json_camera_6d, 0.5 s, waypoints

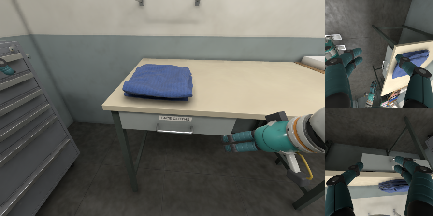R 218 91 362, -12 31 94, -98 10 -16, 71, tips 0 -45 145, 12 43 147, -12 43 147. L -356 -48 267, 25 58 78, 8 -81 58, 77, tips 0 48 146, 12 -47 147, -12 -47 147. Base. Head 6 34. Camera 1060, 0 -83 -56
{"right": {"position": [0.218, 0.091, 0.362], "rotation": [0.148, 0.945, -0.292, -0.981, 0.104, -0.162], "gripper": 0.071, "thumb": [0.000, -0.045, 0.145], "index": [0.012, 0.043, 0.147], "middle": [-0.012, 0.043, 0.147]}, "left": {"position": [-0.356, -0.048, 0.267], "rotation": [-0.966, 0.080, 0.246, 0.079, -0.814, 0.575], "gripper": 0.077, "thumb": [0.000, 0.048, 0.146], "index": [0.012, -0.047, 0.147], "middle": [-0.012, -0.047, 0.147]}, "base": [0.000, 0.000, 0.000], "head": [0.097, 0.599]}

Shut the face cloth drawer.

{"right": {"position": [0.236, 0.083, 0.323], "rotation": [0.148, 0.944, -0.295, -0.981, 0.102, -0.164], "gripper": 0.087, "thumb": [0.000, -0.052, 0.145], "index": [0.012, 0.051, 0.147], "middle": [-0.012, 0.051, 0.147]}, "left": {"position": [-0.355, -0.048, 0.267], "rotation": [-0.963, 0.086, 0.256, 0.081, -0.813, 0.577], "gripper": 0.091, "thumb": [0.000, 0.055, 0.146], "index": [0.012, -0.054, 0.147], "middle": [-0.012, -0.054, 0.147]}, "base": [0.000, 0.000, 0.000], "head": [0.095, 0.599]}
